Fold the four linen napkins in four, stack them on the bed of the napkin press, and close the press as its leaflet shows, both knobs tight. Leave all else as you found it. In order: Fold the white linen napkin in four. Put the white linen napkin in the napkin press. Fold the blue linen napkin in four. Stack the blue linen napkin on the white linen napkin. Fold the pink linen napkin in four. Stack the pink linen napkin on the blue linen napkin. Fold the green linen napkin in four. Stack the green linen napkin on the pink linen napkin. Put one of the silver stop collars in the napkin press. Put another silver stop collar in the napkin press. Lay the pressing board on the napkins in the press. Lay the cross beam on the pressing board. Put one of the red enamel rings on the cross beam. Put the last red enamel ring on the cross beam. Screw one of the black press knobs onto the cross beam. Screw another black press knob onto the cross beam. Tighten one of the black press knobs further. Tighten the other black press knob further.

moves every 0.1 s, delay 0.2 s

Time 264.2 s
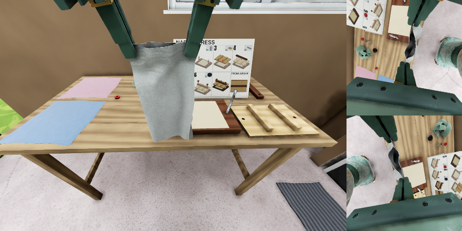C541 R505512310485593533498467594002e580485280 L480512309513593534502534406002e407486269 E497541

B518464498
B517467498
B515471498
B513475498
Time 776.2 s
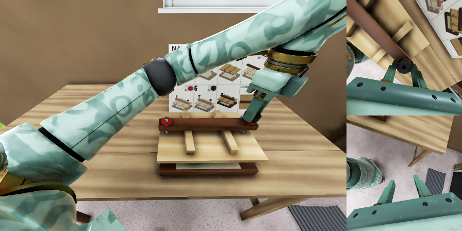C541 R597553225499591542586479547050e605542141 L552551311500600501585500553037e488529322 E534541

hold
L499499500500500500519
hold
hold
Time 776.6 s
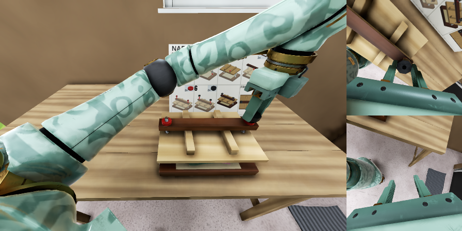C541 R597553225499591542586479547050e605542141 L552551311500600501588500547037e489529322 E534541

hold
hold
hold
L500500499
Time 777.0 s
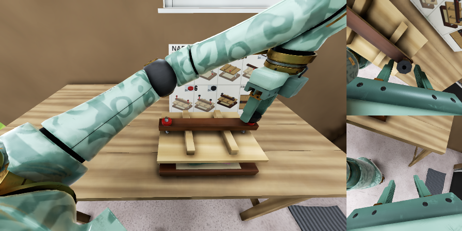C541 R597553225499591542586479547050e605542141 L552551311500600501588500547056e489529322 E534541

hold
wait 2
L499499499500484500500
L499499499501460500500
L499499500501446500500
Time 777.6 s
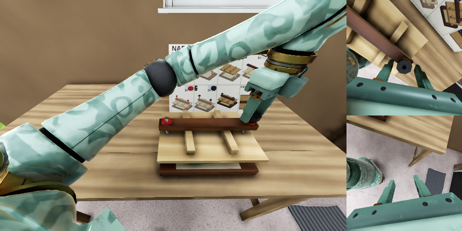C541 R597553225499591542586479547050e605542141 L552551310499600501583500556056e489529322 E534541

L500499500501442499500
L500499500501442499500
L499499500501442500500
L499499500501442500500
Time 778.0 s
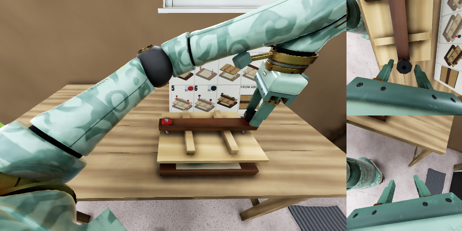C541 R597553225499591542586479547050e605542141 L552551310499600502511498599056e485520323 E534541

L499499500501443499500
L499499500501443499500
L499499499501442500500
L500499499500442500500
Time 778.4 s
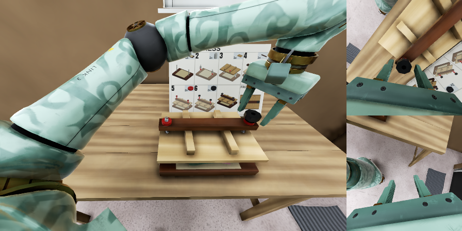C541 R597553225499591542586479547050e605542141 L552551311498600502429498571056e482510321 E534541

L500499499501442500500
L500499499501442500500
L500499499501443500500
L499499500501457500500
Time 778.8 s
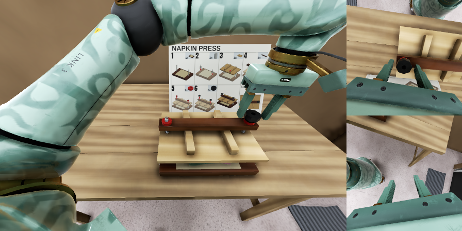C541 R597553225499591542586479547050e605542141 L553551311498600501401498489056e481501316 E534541

L499499500500481500500
hold
L500500499
hold
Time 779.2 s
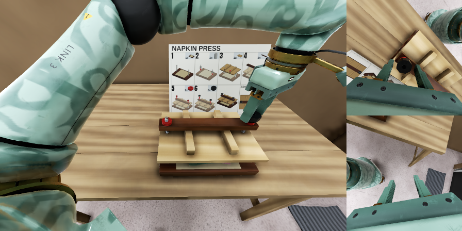C541 R597553225499591542586479547050e605542141 L552551311498600500413498451056e481497314 E534541

hold
L499499499500501500497
hold
L499499499500500499497
L500500500500500499497
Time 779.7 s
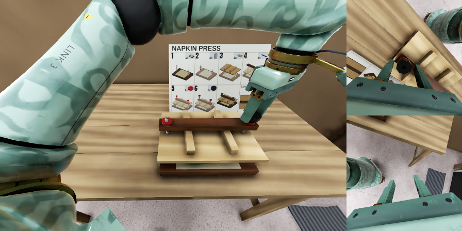C541 R597553225499591542586479547050e605542141 L552551310498600500412498452053e481497314 E534541

L500500500500500500497
L499499500501500501497
L499499500501500500497
L500499499500500500497
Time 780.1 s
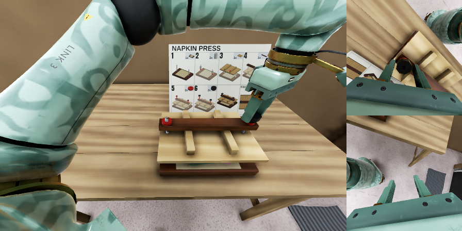C541 R597553225499591542586479547050e605542141 L552551310498600500412498452047e481498314 E534541

L500500500500500500497
L500500500500500500497
L499499499500500500497
L499499499500500500497
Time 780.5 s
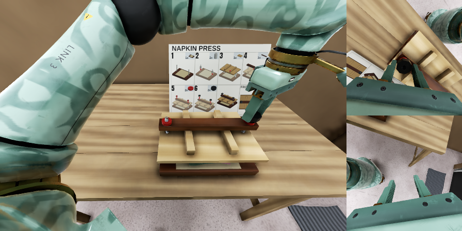C541 R597553225499591542586479547050e605542141 L553551311498600501412498452041e481497314 E534541

L499499500500500500497
L499499499500500500497
hold
L499499499500500500497
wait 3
L499499500
hold
hold
L499499500500503500500
L499499499499515500500
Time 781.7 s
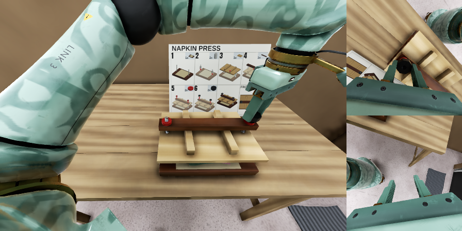C541 R597553225499591542586479547050e605542141 L553551311498600501412498452037e481497314 E534541

L499499499499528500500
L499499499499533500500
L499499500499533500500
L499499500499532500500
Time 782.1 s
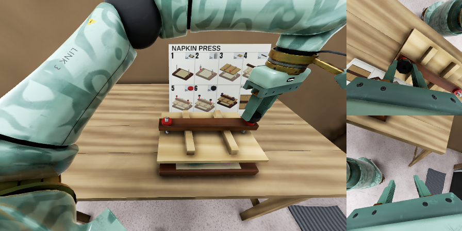C541 R597553225499591542586479547050e605542141 L553551310498600501402498479037e481501317 E534541

L499499500500533500500
L500499500500533500500
L500499499499533500500
L500499500499529500500
